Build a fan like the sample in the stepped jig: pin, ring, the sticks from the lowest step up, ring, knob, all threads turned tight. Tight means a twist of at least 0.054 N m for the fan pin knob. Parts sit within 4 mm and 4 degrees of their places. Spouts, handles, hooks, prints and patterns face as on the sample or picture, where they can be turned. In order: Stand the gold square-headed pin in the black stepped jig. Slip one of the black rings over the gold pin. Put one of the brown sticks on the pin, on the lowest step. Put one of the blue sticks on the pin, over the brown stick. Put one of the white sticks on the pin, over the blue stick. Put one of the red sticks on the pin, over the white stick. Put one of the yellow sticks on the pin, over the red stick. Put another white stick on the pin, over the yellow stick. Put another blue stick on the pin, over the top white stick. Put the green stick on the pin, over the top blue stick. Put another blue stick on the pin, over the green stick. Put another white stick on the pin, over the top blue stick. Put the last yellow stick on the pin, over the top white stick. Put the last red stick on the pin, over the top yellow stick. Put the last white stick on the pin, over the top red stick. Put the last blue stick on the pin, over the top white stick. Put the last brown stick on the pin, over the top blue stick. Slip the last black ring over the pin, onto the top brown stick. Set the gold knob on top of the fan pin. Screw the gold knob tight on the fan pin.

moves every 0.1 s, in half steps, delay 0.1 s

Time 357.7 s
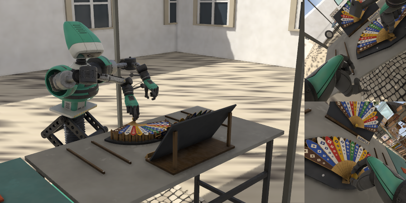C516 R470669746500600500523500403013t515534624i523558624m506564625r490543556l478542551e414597707 L492660804500600500435500576017t517476607i517431608m507457574r490460566l479461560e454617906

R499500498500548500500t500513496i500497500m500489496e520498528
R500498500500526500500
R500498500500510500500
Rt500511497i499499500m500491497
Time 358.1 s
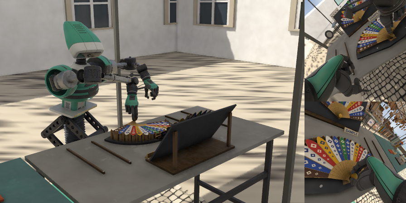C516 R470669745500600500501500400012t515534624i524558625m506564625r490543556l478542551e417597711 L492660804500600500435500576017t517476607i517431608m507457574r490460566l479461560e454616906

Rt499508498i499500500m500493497
Rt499506499i500501500m500494498
Rt500502499i501500500m500498499
R500498500t501500500m500501500
Rt500499500i500501500
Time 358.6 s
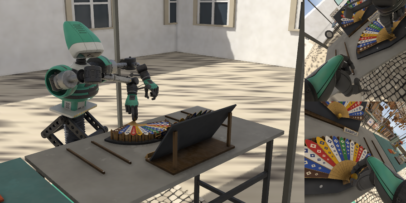C516 R470669745500600500501500400015t515532624i524559625m506565626r490543556l478542551e417597711 L492660804500600500435500576017t517476607i517431608m507457574r490460566l479461560e454616906

Rt500499500i499502500m500501500
Rt500498500i499503500m500502500
R498498501500498500500t500495500i500507500m500505500r500500501l500500501
R498498501500480500500t500492500i500511500m500507500r500500503l501498503
